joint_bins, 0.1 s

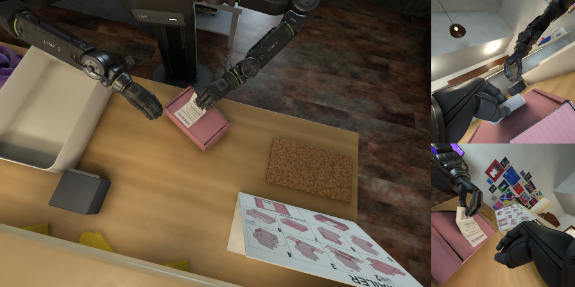R joints 110 32 -112 108 67 -16 39, 523 53 121, 21 35 -91, 45 79 41, 4, tips 13 31 105, 18 47 105, 4 48 105, -10 48 102, -23 50 92. L joints 101 85 -118 128 22 7 66, 462 186 92, 37 -57 -73, -57 48 -67, 0, tips 13 -36 104, 18 -44 105, 4 -45 105, -10 -44 101, -23 -42 92. Torso joints 543. Base. Camera 812 223 711, -31 4 -95, -6 100 6

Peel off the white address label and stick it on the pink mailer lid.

128 128 128 128 128 128 128 11 128 128 128 128 128 128 128 128 128 128 128 128 128 128 128 127 128 128 128 129 128 127 0 128 128 128 128 128 128 128 128 128 128 128 128 128 128 128 128 128 128 128
